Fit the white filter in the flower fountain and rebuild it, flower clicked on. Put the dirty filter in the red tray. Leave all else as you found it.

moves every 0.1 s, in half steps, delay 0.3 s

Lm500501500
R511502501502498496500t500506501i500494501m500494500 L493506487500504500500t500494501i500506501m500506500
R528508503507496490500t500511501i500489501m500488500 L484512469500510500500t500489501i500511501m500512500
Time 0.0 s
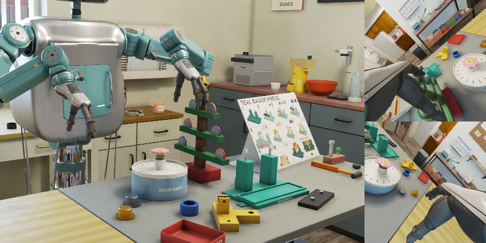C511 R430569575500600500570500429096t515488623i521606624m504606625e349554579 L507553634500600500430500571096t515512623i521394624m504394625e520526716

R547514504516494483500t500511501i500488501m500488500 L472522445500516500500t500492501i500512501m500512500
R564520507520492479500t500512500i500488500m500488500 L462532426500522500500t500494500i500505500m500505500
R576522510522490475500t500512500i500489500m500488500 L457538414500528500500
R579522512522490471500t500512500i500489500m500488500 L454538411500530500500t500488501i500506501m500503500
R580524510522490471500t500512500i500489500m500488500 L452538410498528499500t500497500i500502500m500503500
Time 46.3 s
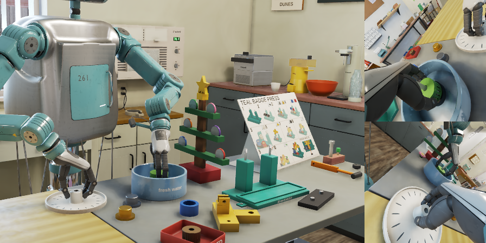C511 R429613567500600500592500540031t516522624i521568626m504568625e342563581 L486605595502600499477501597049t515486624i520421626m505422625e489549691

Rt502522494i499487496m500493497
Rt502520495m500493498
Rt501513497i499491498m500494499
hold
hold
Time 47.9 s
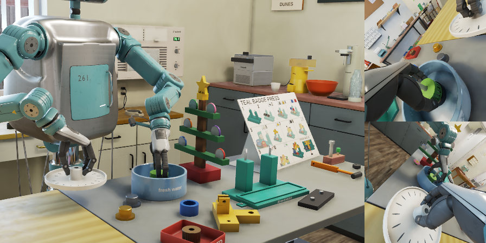C511 R429593567500600500592500540027t516524624i521566625m504567625e341556574 L486603595502600500477501597058t515490624i521416626m504417625e489548691

R578478536500510500500e582524486 L522418523500492500500
R590490545500512500500 L542450549501486503500
R595494547501512498500 L560482572501480503500
R597496548501512498500 L556500583501478503500
R597496548501512498500 L539504586500476500500
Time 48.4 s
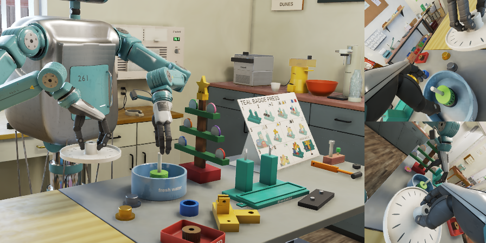C511 R441578573499600499594501535026t515525624i522565625m503567625e353555567 L488581597502600499474501597074t515498624i521409626m504409625e496538692

R595494547500512500500 L509506586500476500500
R595494547500514500500 L480506586502476501500e509512565
R591496545499512497500 L456512583502478501500e502514557
R582496541499510497500 L447522576502480501500e494522546
R563498531501508498500 L453542559502484501500
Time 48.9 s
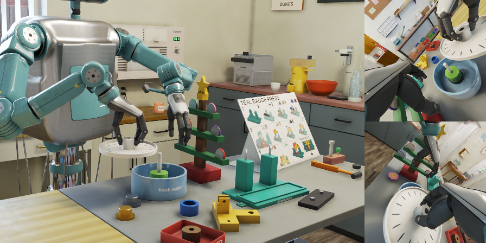C511 R466576585499600500597501524026t515525624i522565625m503567625e381561570 L499579618501600499456501590074t515498624i521409626m504409625e503540712

R543498520501506498500 L465564541502488501500
R522500509 L481584519
R507500504 L494592508
L499578502
L500554500e489516503
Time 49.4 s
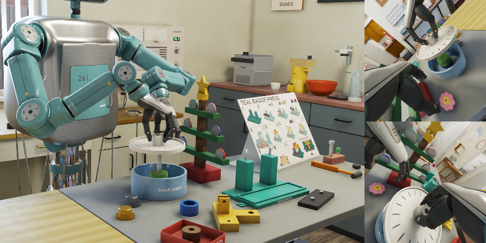C511 R486576595500600500599500515026t515525624i522565625m503567625e400561577 L488588636500600500441500581074t515498624i521409626m504409625e501547724

L500528500
L500510500
hold
hold
hold
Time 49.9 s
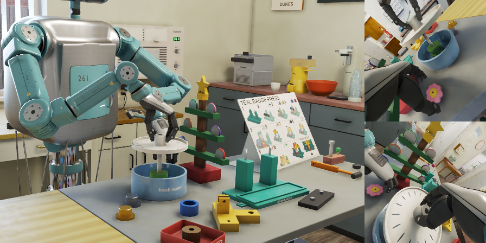C511 R487576595500600500599500515026t515525624i522565625m503567625e401562578 L487605637500600500441500581074t515498624i521409626m504409625e497554726

R501514503497500501500
R501528507494500499500
R499528506
R499518502
R500514500
R500512500499500502500
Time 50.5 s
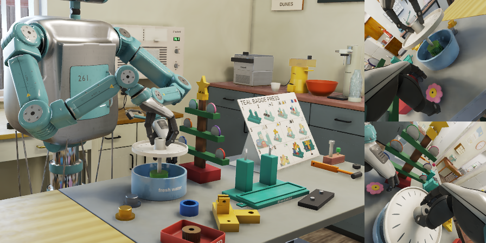C511 R487580596500600498599500515026t515525624i522565625m503567625e400563578 L487605637500600500441500581074t515498624i521409626m504409625e496554726

R500506500
hold
hold
hold
R500518500t503522493i499487496m501491496 L502518501t500497500i500501500m500503500
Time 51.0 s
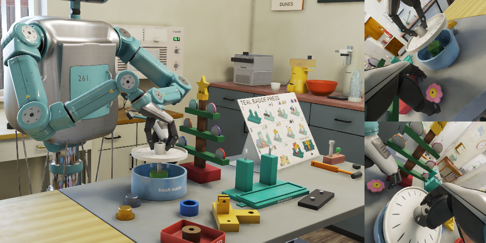C511 R487583596500600497599501515026t515525624i522565625m503567625e399564579 L487605637500600500441500581074t515498624i521409626m504409625e496554726

R500538500t503524492i499486495m501490496 L503534499t500494500i500504500m500505500
R500550500t503526492i498484495m501489496 L503538499
R500548500 L503532499t500495500i500504500m500505500
R500538500m501489496 L502518501t500495500i500504500m500505500
R500526500 Lt500495500i500504500m500505500
R500512500 Lt500495500i500504500m500505500
L500500500t500496500i500504500m500505500
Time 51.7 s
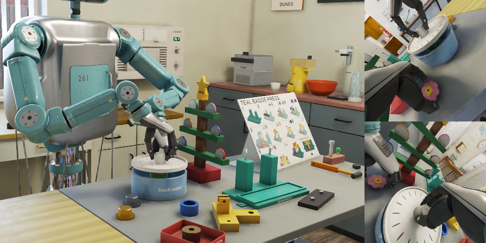C511 R487592596500600497599501515025t517525624i521565625m504567625e396566581 L488612636500600500441500581065t515493624i521412626m504414625e495557727

Lt500496500i500504500m500505500
Lt500496500i500505500m500505500
Lt500501500i500505500m499500500
Rt501526492i500484495 Li500505500m500499500
Lt500495499i500503499m500502499
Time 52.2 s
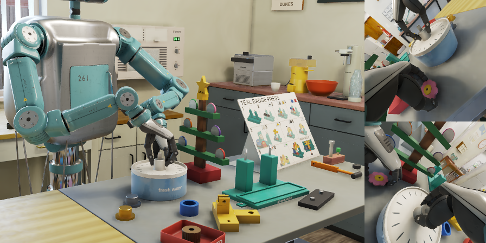C511 R487595596500600497599500515025t517525624i520565625m504566625e395567582 L488613637500600500441500581052t515487624i521418626m504421626e494557727

Lt501483498i500508499m500506499
Lt502473496i500513498m500510498
Lt502472495i500516497
Lt501473494i500518496m501511497
Rt500514497i499492498m500494498 Lm501512497
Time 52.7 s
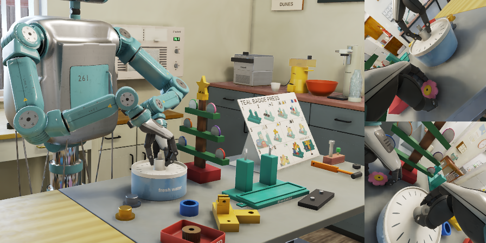C511 R487595596500600497599500515025t517525624i521564625m504566625e395567582 L488613637500600500441500581049t515487624i521422625m504422625e494557727

Rt501500500i500499500m500499500
R500500500t500499500i500501500m500501500 L500488500i499517497
Rt500499500i500502500m500502500 L500466500
Rt500499500i500502500m500503500 L500440500e520476497
Rt500498500i500503500m500503500 L500416500e526466493
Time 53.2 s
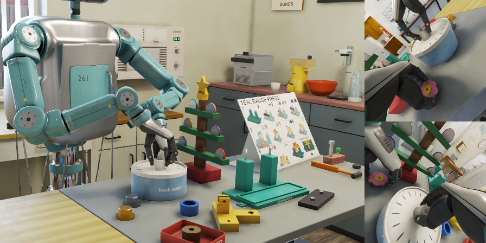C511 R487595596500600497599500515027t516524624i521565625m504567625e395567582 L488613637500600500441500581047t516485624i522423625m504423625e494557727

R500488500t499492500i500511500m500508500 L501402498e526460489
R500466500m500508500 L502396496e525458486
R499444497500502500500t499496500 L500406487500502500500e522462475
R497424492 L498424470500508500500e518466462
R492428471500506500500 L497448444502516501500
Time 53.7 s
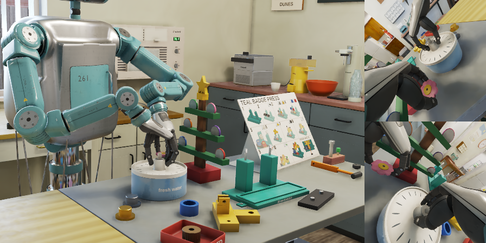C511 R487594596500600497599501515035t516520625i522570626m504571625e395567581 L488596637500600500441500581047t516485624i522423625m504423625e499550726

R484452435500514500500 L497472419502522501500
R477476409503522499500 L496488403500526500500
R474486398503524499500 L497496394498528499500
R474488398502524501500 L498500395498528499500
R473488396502524501500 L498500400498528499500
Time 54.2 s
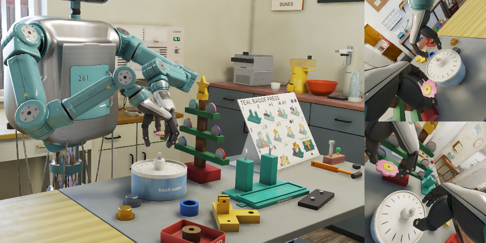C511 R485579589500600497600500509047t516516625i522578626m504578625e398562576 L487578626500600501449499586047t516485624i522423625m504423625e503542714

R474488398503524499500 L497500415498524499500
R476490404500522500500 L497500437497516501500
R478492421500518500500 L499500463497510501500
R485492442500514500500 L501502485t502473494
R491496466500510500500
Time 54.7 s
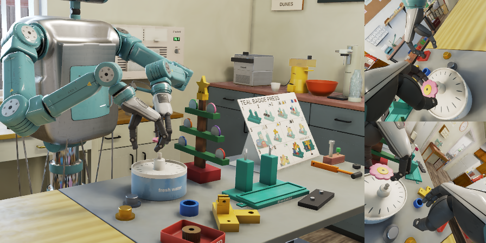C511 R478575562500600500599500487047t515516625i522578626m504578625e389558569 L486578600500600501472499596047t516485624i522423625m504423625e497538693

R497498485
hold
hold
hold
hold
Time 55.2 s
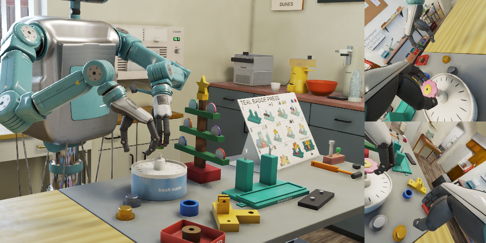C511 R474573549500600500597500476047t515516625i522578626m504578625e386555566 L486578595500600500476500597047t516485624i522423625m504423625e495537690

L500508500499500497500
L497518501500500496500e499502502
Re504506505 L497518501500500496500
L500514500
L500512500
L500510500
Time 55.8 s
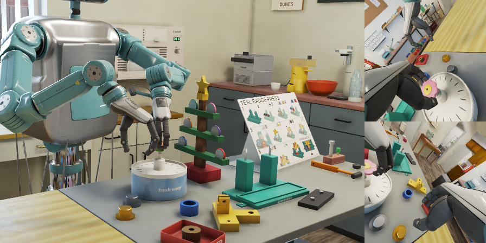C511 R474573549500600500597500476047t515516625i522578626m504578625e386555566 L486580595502600500476501597047t516485624i522423625m504423625e495538690

L500506500
hold
hold
L500510500t503468492i498520496m501513497
L500518500t504461488i498525494m501515496
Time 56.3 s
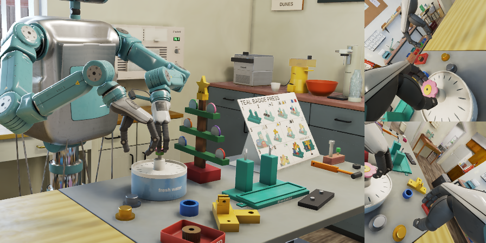C511 R474574549500600500597500476047t515516625i522578626m504578625e387556566 L486583595502600499476501597047t516485624i522423625m504423625e495539690

L500524500t504460487i499526493
L500522500t503459487m500515496
L499530502
L499536502
L499536502
hold
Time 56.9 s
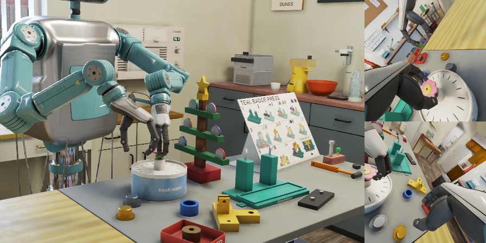C511 R474573549500600500597500476047t515516625i522578626m504578625e387556566 L486585595502600499476502597046t517484624i521423625m504423625e494540690

hold
hold
L501520503t502464490i499521495m501512497
L500510504t502468492i499518496m501511498
L501502503t502471493i499517497m501510498
L501494503t501473494i499515497m501509498
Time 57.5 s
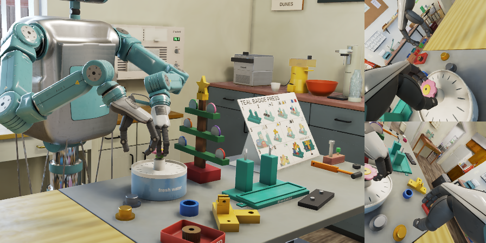C511 R474573549500600500597500476047t515516625i522578626m504578625e387556566 L486586594503600498477503597046t516485624i521424625m503424624e494541690

L499492502t501475495i499515498m501509499
L499490502t501476495
Lt501477496i499514498
Lt501478496
Lt501479496
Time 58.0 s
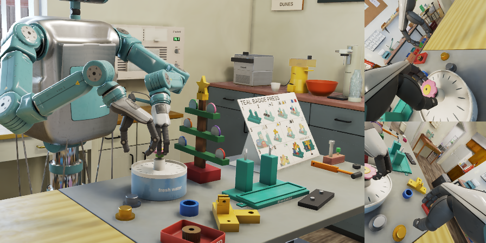C511 R474574549500600500597500476047t515516625i522578626m504578625e387556566 L486585595502600499476501597047t516485624i521423625m504423625e494540690

hold
hold
L500492500t501480497
L500486500
L499488502i499514498
hold
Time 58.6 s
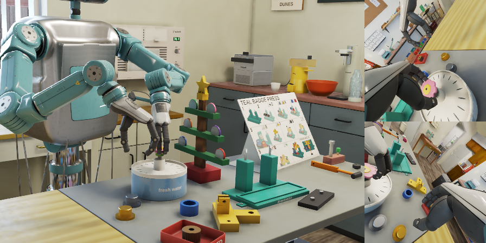C511 R474573549500600500597500476047t515516625i522578626m504578625e387556566 L486584595502600499476501597047t516485624i521422625m504422626e494540690

L500498500
hold
hold
L500508500t502468492i499519495m500512496
L500518500t503459487i499525493m501515495
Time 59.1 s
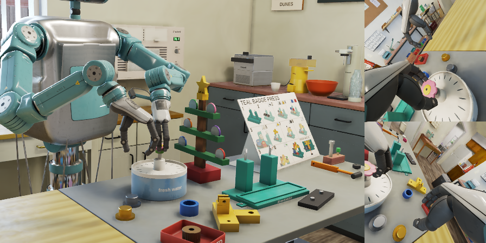C511 R474573549500600500597500476047t515516625i522578626m504578625e387556566 L486582595502600499476501597047t516486625i521423626m504423626e495539690

L499524502t503458487
L499528502t503458487i499526493m501516496
L499522502
L499524502e499504502
L501532503e496506503
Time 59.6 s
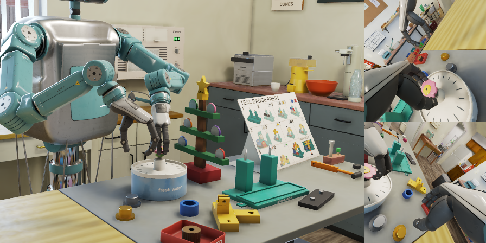C511 R474574549500600500597500476047t515516625i522578626m504578625e387556566 L486585594502600499476501597046t516485624i521424625m504424625e494540690

L501538503e495510502
L501538503
hold
Lt502477491i499523493m501515496
Lt500486495i500509498m501518494
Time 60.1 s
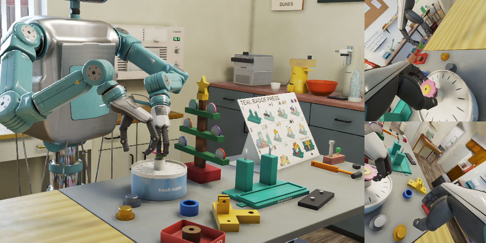C511 R474573549500600500597500476047t515516625i522578626m504578625e387555566 L486588594503600498476502597035t516477624i521427625m503427625e494541690

Lt499486495m501520494
Lt499493497i500501499m501509497
L501502503t500500499i500497500m500498499
L501502503500500500500t499501499i500497500m500496499
L502502501500500500500t499502500i500497500m500496500
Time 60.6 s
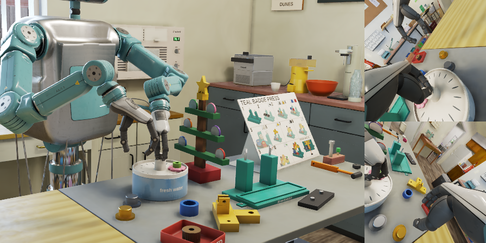C511 R474573549500600500597500476047t515516625i522578626m504578625e387556566 L486590594503600498476502597001t519458620i521449620m504435625e493542690

Lt499502500i500498500m500496500
Lt499503500i500497500m500496500
Lt498517503i500487503m500491500
Lt497530504i500478504m500486501
Lt497537503i500473504m500482501
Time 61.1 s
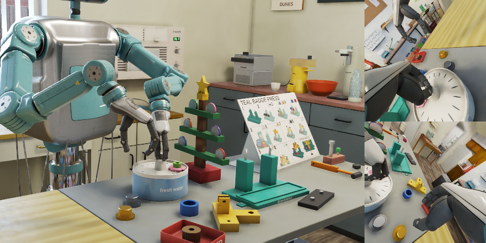C511 R474573549500600500597500476047t515516625i522578626m504578625e387556566 L486590594503600499476502597008t519460619i521444621m504430624e493542690

Lt497533501i500478502m500486501
Lt499514501i500486501m500493501
Lt500501501
L500498500t500494501i500504500m501503500
L512488499500498500500t500490501i500511500m501509500
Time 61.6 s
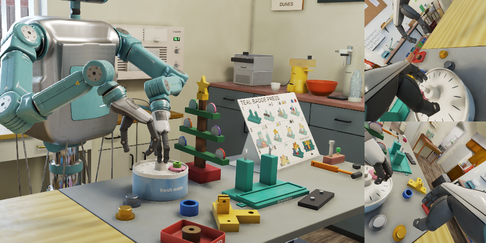C511 R474574549500600500597500476047t515516625i522578626m504578625e387556566 L486590594503600499476502597072t515500623i521414625m504410625e493542690

L526476498500494500500t500488500m500512500
L539478495502486501500t500489500i500504500m500510500
L543486495501478503500t500492500i500503500
L541492494501472503500t500498499i500505499m500502499
L539496495501472503500t501487498i500513498m500506498
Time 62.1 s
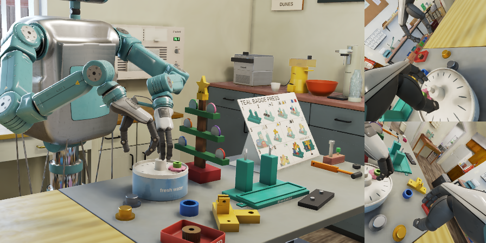C511 R474573549500600500597500476047t515516625i522578626m504578625e387556566 L489587594502600499473502596055t515490625i521420626m504419626e494541690

L531498496499478502500t500501500i500501500m500501500
L522500498500484500500t500500501m500499500
L510500498m500497501
L503500499t500501500i500497500
hold
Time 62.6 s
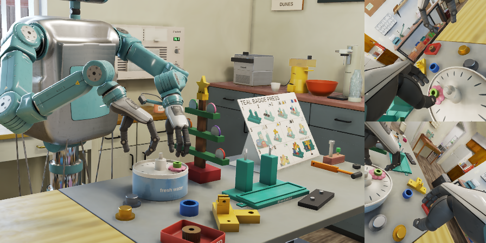C511 R474574549500600500597500476047t515516625i522578626m504578625e387556566 L499585593500600500453500588040t515481624i521427625m504425625e493539688

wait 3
L500520500t500495500i500505500m500505500
L500540500
L498544499t500495500i500505500m500505500
L498536499t500496500i500505500m500505500
L498522499t500496500i500505500m500505500
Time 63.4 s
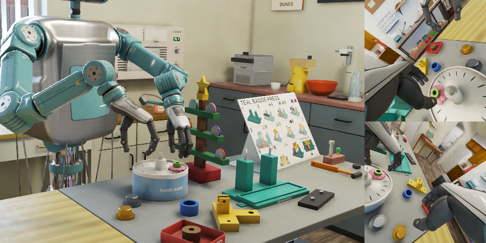C511 R474573549500600500597500476047t515516625i522578626m504578625e387556566 L500587593500600500451500587044t515483624i521423625m504423625e493539687

Lt500496500i500505500m500505500
Lt500496500i500505500m500505500
Lt500495500i500505500m500505500
Lt500495500i500505500m500505500
Lt500495500i500505500m500505500
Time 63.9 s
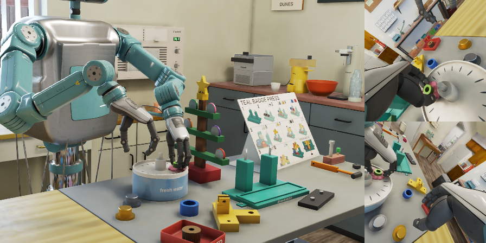C511 R474574549500600500597500476047t515516625i522578626m504578625e387556566 L500595593500600500451500587029t515476624i521432625m504432625e491543687

Lt499500500i501500500m500505500
Lt500496499i500502499m500501499
Lt500491497i500505498m500502498
Lt501486496i499507498m500502498
Lt500490498i500505499
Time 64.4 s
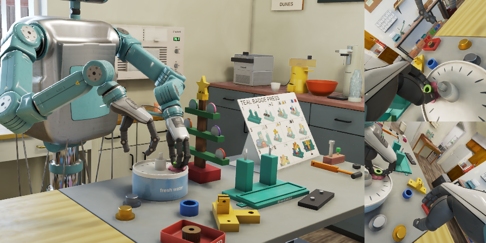C511 R474574549500600500597500476047t515516625i522578626m504578625e387556566 L500594593500600500451500587021t515473625i521437626m504437626e491543687

R497498501503502499500t500495500i500505500m500505500 L500490500i500506499
R495496502510504498500t500490500i500511500m500511500 L500470500t500491498i500507498m500504499
R490494502519510499500t500487500i500513500m500513500 L500448500
R486494502526514498500 L500430500t501490497e519464499
R485492503530514498500 L495426497496500503500
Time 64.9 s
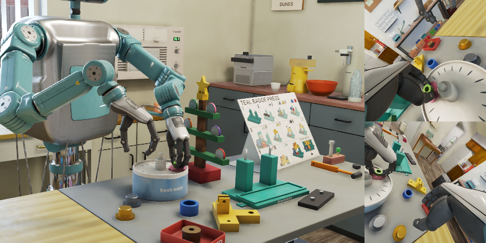C511 R474573549500600501597500476048t515515625i522578626m504578625e387556566 L500594593500600500451500587019t515471624i521437625m504437625e491543687

R483490502532516499500 L487434495487502507500
R482492504532516499500 L479452493481506510500
R482492504533516497500 L471470491475508514500
R482492504533516497500 L466480487469508516500
R482492504532516499500 L466484487467508516500
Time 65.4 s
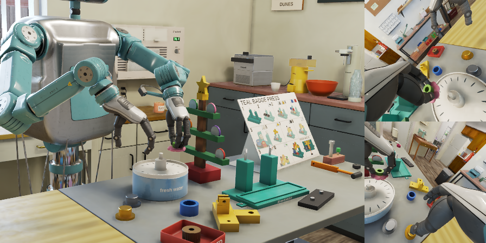C511 R471571551503597524594505465073t515503625i522591626m504591625e385556567 L498577592498600496452503587018t515471624i522438625m504437625e495536688

R482494504532516499500 L465486489468508517500
R484492505533518497500 L465486489468510517500
R482494504533518497500 L466486487467510516500
R481494506532516499500 L466486487467508516500
R481494506532516499500 L464488486469508516500
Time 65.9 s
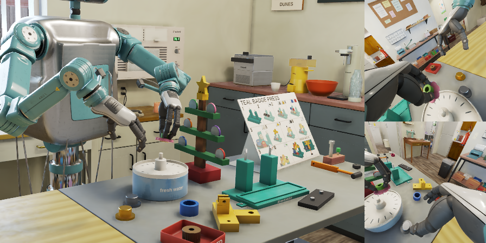C511 R466569553511586550588515455074t515502625i522591626m504591625e383559568 L489571588483594470457520588018t515471624i522438625m504437625e495544696

R483494507533516497500 L466488487469508516500e487526516
R481494506533516497500 L464488486467510516500
R481494506533516497500 L464488486467510516500
R481494506532516499500 L464488486468510517500
R483496507532516499500 L464488486468508517500
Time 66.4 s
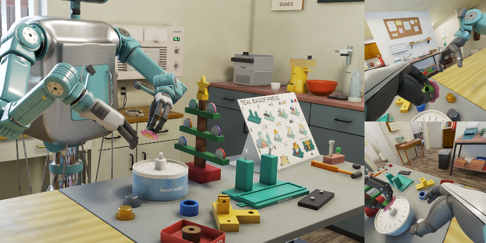C511 R462566555523566571581528448074t515502625i522591626m504591625e379562571 L479566584467578447459539583018t515471624i522438625m504437625e492552701

R483494507533516497500 L464486486467508516500
R480494508533516497500 L464488486467508516500
R480494508533516497500 L465486484468508517500
R482496509532516499500 L465488484469510516500
R482496509532516499500 L466488482468510515500
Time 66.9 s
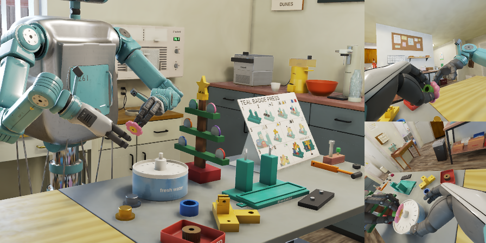C511 R457564557536542583573542447074t515502625i522591626m504591625e375567575 L469562580452553431458556572018t515471624i522438625m504437625e488557702

R481494510533516497500 L468488483469508516500
R481494510533516497500 L471490487475506514500
R481494510533516497500 L478492491481506510500
R482496509530516498500e494522537 L487496495488504505500
R484496510530514498500
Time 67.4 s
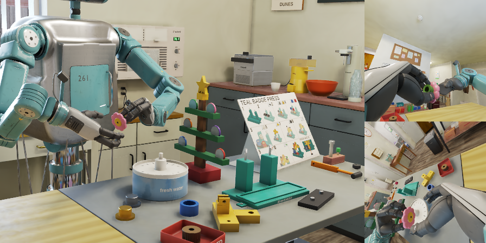C511 R453561560550515585567556451074t515502625i522591626m504591625e371572583 L460558575440524424454568557018t515471624i522438625m504437625e488552694

R485496510526512498500
R489496508519510499500
R494498503512506499500
hold
hold
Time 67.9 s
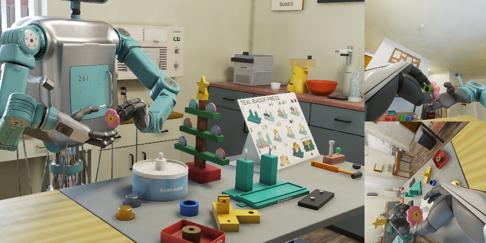C511 R449559562561491578562567460074t515502625i522591626m504591625e369577592 L457556574437514424453571552018t515471624i522438625m504437625e486553690

R511498513501500498500t500502500i499498500m500497500
R521496525505500496500t500504500i499496500m500495500
R525494529505500496500t500504500
R522496523504500497500t500504500i500496500m500495500
R513498514t500504500i500496500m500495500
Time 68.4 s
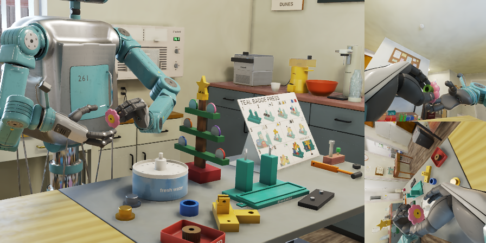C511 R449558563563486576561569462073t515502625i521591626m504591625e369578594 L457556574437514423453571552018t515471624i522438625m504437625e486553690

Rt500504500i500496500m500495500
Rt500504500i500496500m500495500
Rt500504500i500496500m500495500
Rt499504500i500495500m500495500
Rt499504500i500495500m501500500
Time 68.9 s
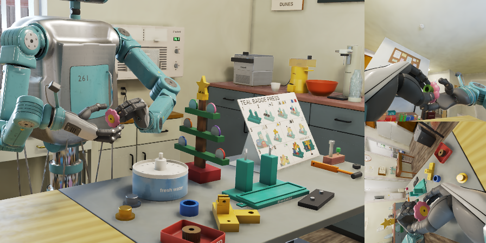C511 R453557568563482576563569463060t516508625i521585626m504583625e371580597 L457556574437514423453571552018t515471624i522438625m504437625e486553690

Rt500504500i500495500m500501500
Rt500499500i500499500
Rt500506499i500496499m500496499
Rt501514498i500491498m500493498
Rt501520497i500487498m500492498
Ri500487498
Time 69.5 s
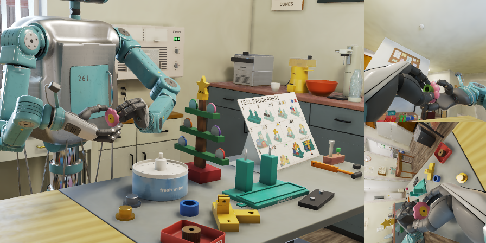C511 R453557568563482576563569463052t515513625i521579626m504580626e371580597 L457556574437514424453571552018t516471624i522437625m504437625e486553690

Rt501520497i500486498m501491499
Lt500495499i499503499m500502499
Lt500499500i500501500m500501500
Ri499487498 Lt500501500i500499500m500499500
Lt500502500i500498500m500498500
Lt500502500i500498500m500497500
Lt500503500i500497500m500497500
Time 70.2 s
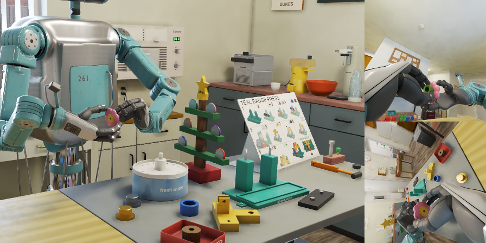C511 R453557568563483576563569463047t515515624i522577625m504578625e371580597 L457556574437514424453571552020t516472625i522437625m504437626e486553690

Lt500506500i500494500m500494500
Lt500505500
Lt500503500
hold
Lt500499500
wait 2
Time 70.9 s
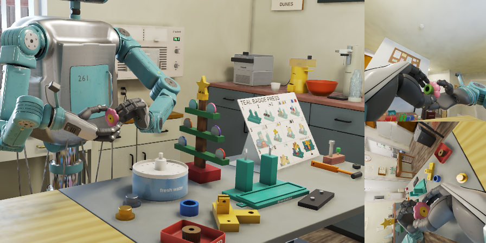C511 R453557568563482576563569463047t515515624i522577625m504578625e371580597 L457557574437514423453571552033t515478624i522429625m504430625e486553690

hold
R495502493500498500500 L515496519
R490504485496498498500 L529494540503500499500
R497504492489494499500 L535500563513498493500
R511506506481490501500 L531506579520496488500
R520508513472486501500 L528510589527496483500
R523508517468486501500 L524512592531496480500
R523508517467484503500 L523514591531496480500
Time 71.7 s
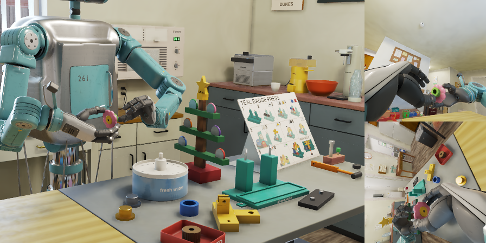C511 R452558567560486578564566462047t515515624i522577625m504578625e371579595 L462556583439521424454569556033t516477624i522429625m504429625e491553699

R523508517467484503500 L521514590531496480500
R525508517466484500500 L521514590533496481500
R525508517466484500500 L521514590533494481500
R525508517468484501500 L522514588533494481500
R525510517468484501500t502520496m500492498 L523516586533496481500
